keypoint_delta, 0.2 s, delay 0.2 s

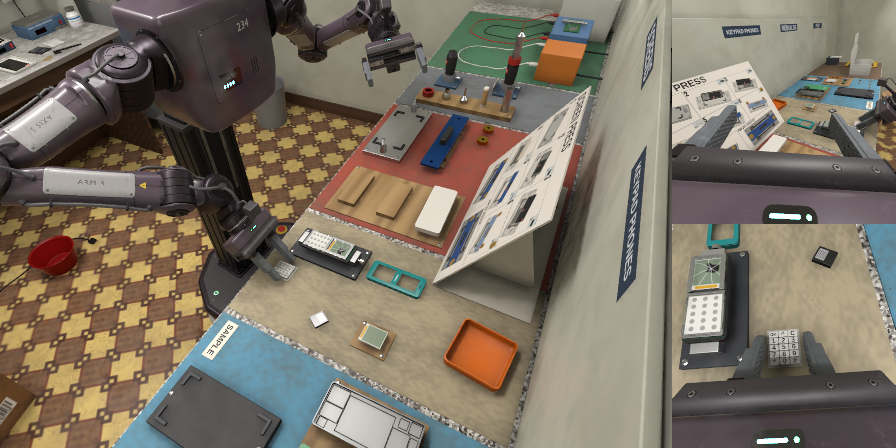R -160 694 536, 58 74 -33, -49 0 -87, 44. L 108 444 871, 6 7 -100, -98 18 -4, 110. Base. Camera 712, -5 73 68, 100 6 0

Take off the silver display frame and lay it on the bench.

R512465502500501502501502501 L500500500500500500500500500 B500500500
